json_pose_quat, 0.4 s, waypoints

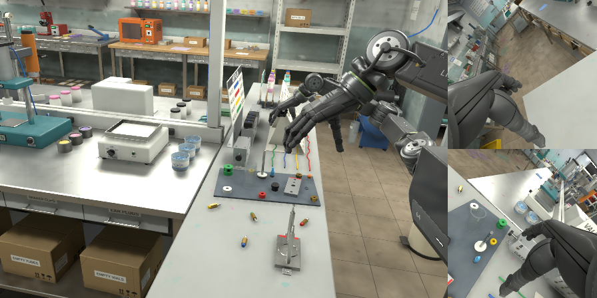R 435 -594 230, 1 3 -100, 99 -11 0, 81, tips 13 -11 103, 20 89 104, 5 90 105, -8 34 56, -18 32 50. L 497 147 455, 0 0 -100, -100 0 0, 81, tips 13 10 103, 18 -89 104, 3 -90 105, -11 -90 102, -24 -88 86. Base. Camera 665 770 719, 0 -91 -41, -100 -3 5
{"right": {"position": [0.435, -0.594, 0.230], "rotation": [0.010, -0.743, -0.669, -0.014], "gripper": 0.081, "thumb": [0.013, -0.011, 0.103], "index": [0.020, 0.089, 0.104], "middle": [0.005, 0.090, 0.105], "ring": [-0.008, 0.034, 0.056], "little": [-0.018, 0.032, 0.050]}, "left": {"position": [0.497, 0.147, 0.455], "rotation": [0.001, 0.707, -0.707, -0.001], "gripper": 0.081, "thumb": [0.013, 0.010, 0.103], "index": [0.018, -0.089, 0.104], "middle": [0.003, -0.090, 0.105], "ring": [-0.011, -0.090, 0.102], "little": [-0.024, -0.088, 0.086]}, "base": [0.000, 0.000, 0.000]}

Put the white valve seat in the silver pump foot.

{"right": {"position": [0.461, -0.569, 0.208], "rotation": [0.002, -0.707, -0.707, 0.001], "thumb": [0.013, -0.010, 0.103], "ring": [-0.009, 0.034, 0.056], "little": [-0.017, 0.032, 0.050]}, "left": {"position": [0.497, 0.147, 0.454]}}
